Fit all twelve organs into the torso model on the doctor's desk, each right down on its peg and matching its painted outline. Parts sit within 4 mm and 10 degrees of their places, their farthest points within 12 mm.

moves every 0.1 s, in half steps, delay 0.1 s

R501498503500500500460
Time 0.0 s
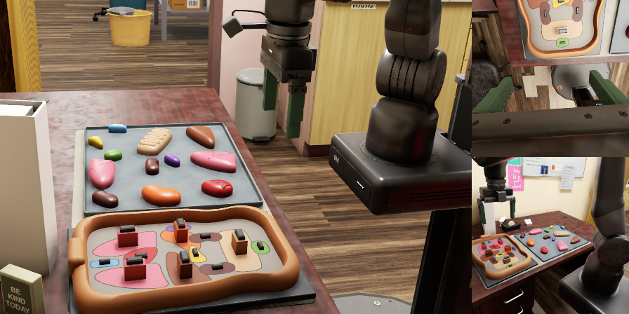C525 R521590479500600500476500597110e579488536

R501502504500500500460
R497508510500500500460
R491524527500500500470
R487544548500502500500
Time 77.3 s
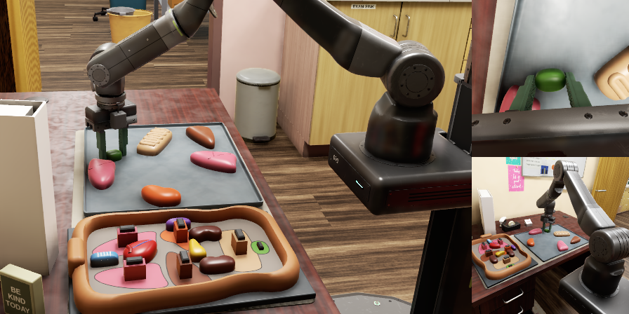C525 R434659585500600500579500561042e502540566

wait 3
R501488498
R501474498
R503446499
R505424497
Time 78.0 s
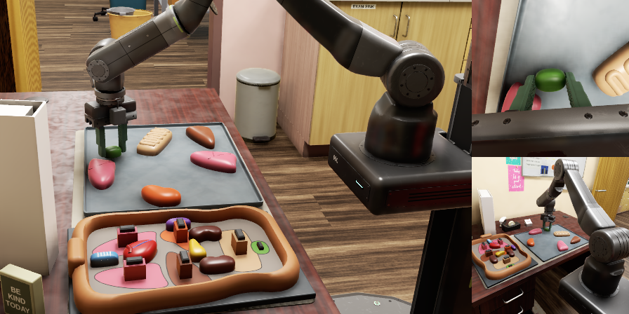C525 R434655585500600500579500561042e503538566

R512424489500496500500
R522444478500492500500
R539470456500486500500
R557488434500478500500
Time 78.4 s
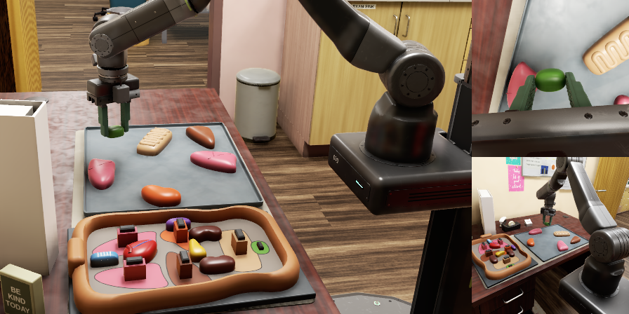C525 R437641581500600500577500564042e509529564

R576496415500470500500
R588498402500466500500
R592498397501466498500
R593498395501464498500
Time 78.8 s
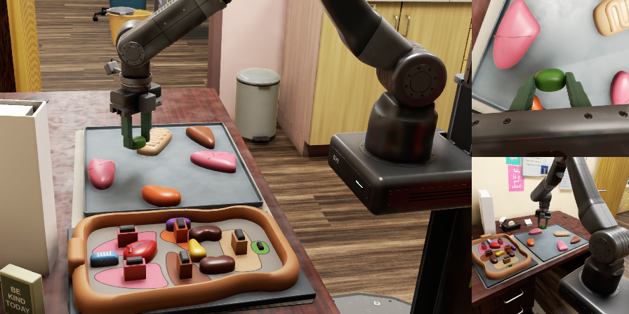C525 R454641562500600500560500580042e518518555

R593498395498464499500
R593498395498464499500
R592498397498464499500
R592500397500464500500
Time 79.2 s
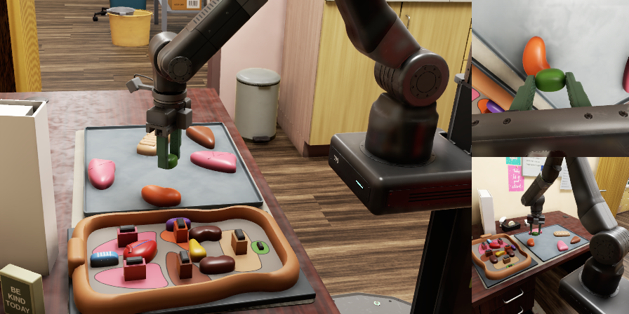C525 R473641539500600500536500593042e529510542

R593500395500466500500
R593498395498464499500
R592498397499464497500
R591500399499464497500
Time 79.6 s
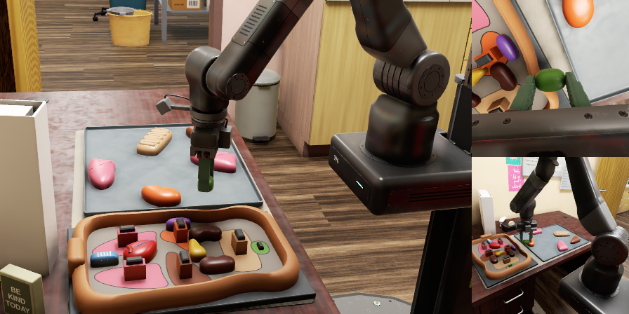C525 R491641519500600500513500599042e541505529

R589504401498466499500
R583506407498468499500
R569506423500474500500
R550506443500480500500
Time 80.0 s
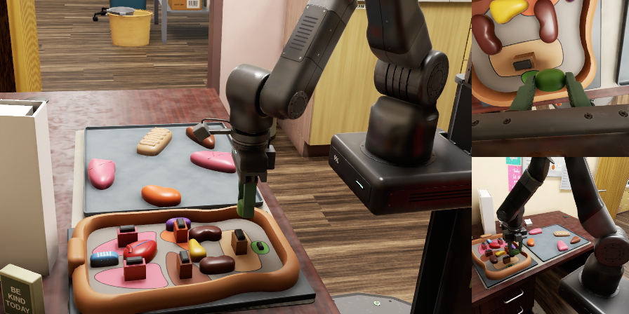C525 R512642496500600501484500599042e553503518

R530504466498488499500
R513502485
R503500497
hold
